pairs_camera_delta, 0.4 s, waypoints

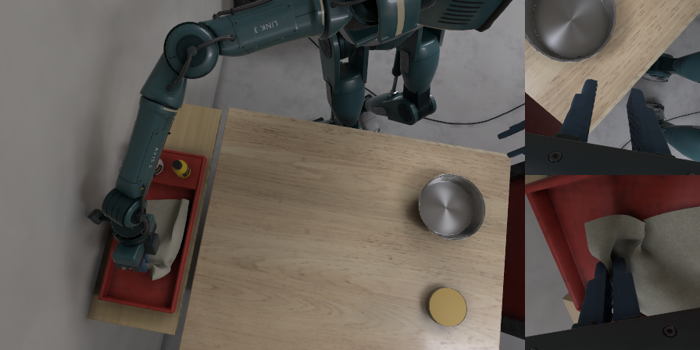R -264 198 860, -7 67 74, 14 -72 67, 4. L 496 -63 779, -38 32 87, -35 -92 19, 30. Base. Camera 922, -1 -19 -98

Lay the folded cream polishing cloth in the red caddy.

R: position x=-1 y=+7 z=+4 rotation rx=-0.3 ry=-0.3 rz=+0.1 grip=+2 | L: position x=+0 y=+0 z=+0 rotation rx=+0.2 ry=+0.3 rz=+0.0 | base forward=+0 left=+0 turn_left=+0.0
